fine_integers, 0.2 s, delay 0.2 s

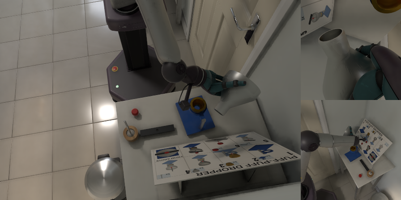R 620 312 1084, 31 95 9, -16 14 -98, 96, tips 15 -17 120, 21 111 121, 3 116 119, -13 113 118, -29 106 101. Base. Camera 909 5 1790, -40 2 -92, 18 98 -6
62013,31235,108425,-14365,3776,-981,9600,1506,-1712,11989,2148,11124,12133,349,11553,11938,-1298,11261,11830,-2856,10595,10121,0,0,0

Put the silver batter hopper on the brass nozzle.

61509,26076,111638,-9536,7085,1245,9600,1206,-12,12389,1984,9485,12604,511,10874,12075,-1098,10561,12030,-2852,10583,10128,2,1,0
